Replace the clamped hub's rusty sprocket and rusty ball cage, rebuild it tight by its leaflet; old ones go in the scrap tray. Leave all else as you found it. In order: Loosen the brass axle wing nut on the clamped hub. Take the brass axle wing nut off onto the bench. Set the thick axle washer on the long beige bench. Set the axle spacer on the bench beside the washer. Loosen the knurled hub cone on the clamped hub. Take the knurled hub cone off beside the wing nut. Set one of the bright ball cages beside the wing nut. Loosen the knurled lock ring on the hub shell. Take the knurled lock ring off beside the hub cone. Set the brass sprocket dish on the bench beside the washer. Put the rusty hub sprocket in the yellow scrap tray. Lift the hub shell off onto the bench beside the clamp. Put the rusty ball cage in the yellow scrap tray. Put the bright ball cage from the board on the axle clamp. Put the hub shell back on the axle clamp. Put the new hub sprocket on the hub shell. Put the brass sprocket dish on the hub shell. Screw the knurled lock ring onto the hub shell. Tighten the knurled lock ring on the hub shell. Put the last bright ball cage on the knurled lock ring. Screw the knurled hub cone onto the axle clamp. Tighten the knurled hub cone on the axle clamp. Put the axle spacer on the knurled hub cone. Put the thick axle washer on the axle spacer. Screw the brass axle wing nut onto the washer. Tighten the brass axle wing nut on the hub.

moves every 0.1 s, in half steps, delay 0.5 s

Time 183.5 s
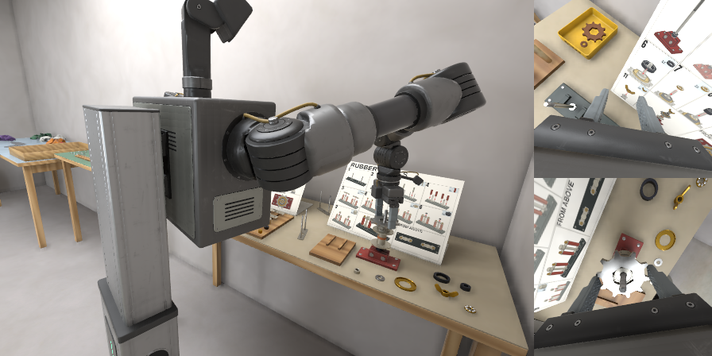C515 R601583449509600500504500400081e594487393 L458581580509579561599500486049e398501549

hold
hold
R504500500
hold
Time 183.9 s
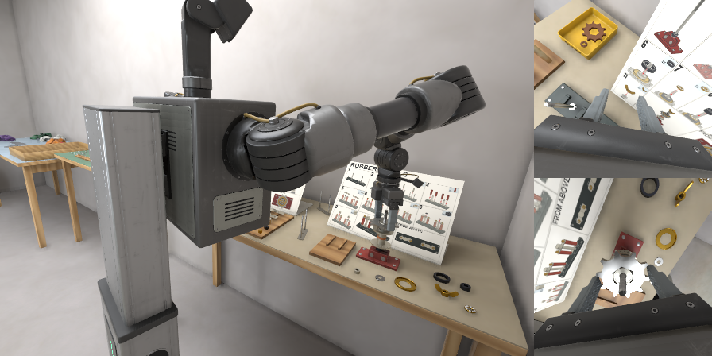C515 R601585449507600500504500400081e594488393 L458581580509579561599500486049e398501549

R502500500500500502500
R500500500500500506500
R500502500501500512500
R500504500501500510500
